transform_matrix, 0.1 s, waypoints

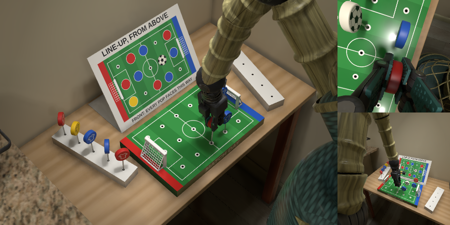R 548 -265 150, -3 -16 -99, -99 14 0, 14. Camera 10 686 1462, 39 -52 -76, -79 -61 0
matrix: -0.141 -0.990 -0.027 0.548 -0.976 0.143 -0.164 -0.265 0.166 0.003 -0.986 0.150; gripper: 0.014

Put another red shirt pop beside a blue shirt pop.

matrix: -0.141 -0.990 -0.028 0.548 -0.976 0.143 -0.165 -0.264 0.167 0.004 -0.986 0.130; gripper: 0.012
